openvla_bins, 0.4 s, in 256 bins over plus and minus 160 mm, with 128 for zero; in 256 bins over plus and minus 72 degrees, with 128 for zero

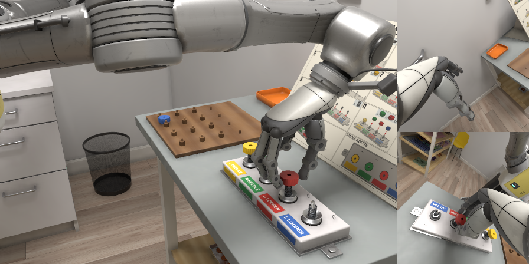R 147 69 643, 4 91 41, -97 13 -19, 31, tips 15 27 134, 26 74 136, 7 74 135, -11 43 71. L -91 -388 1197, 4 91 41, -97 13 -20, 104, tips 9 10 133, 25 -112 135, 6 -113 135, -11 -113 131. Base. Camera 1222, -4 -91 -41

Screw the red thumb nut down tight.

128 128 128 128 129 128 65 129 130 128 128 125 128 128 125 128 128 128 128 128 128 128 128 128 128 255 128 128 128 128 128 128 128 128 128 128 128 128 128 128 128
